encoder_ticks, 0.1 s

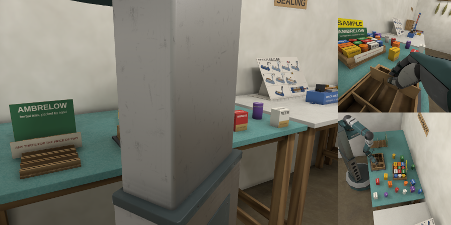R joints 80 87 118 -78 43, 160 -389 90, 47 -29 -83, -40 -91 10, 0, tips 16 38 124, 21 54 125, 5 52 123. Torso joints 917. Base. Camera -290 358 322, 53 -81 -25, -84 -54 0
2963,3036,3394,1164,2540,0,16,38,124,21,54,125,5,52,123,917,0,0,2048

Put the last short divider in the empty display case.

2965,3042,3387,1168,2537,0,17,43,122,21,51,124,5,49,121,917,0,0,2048
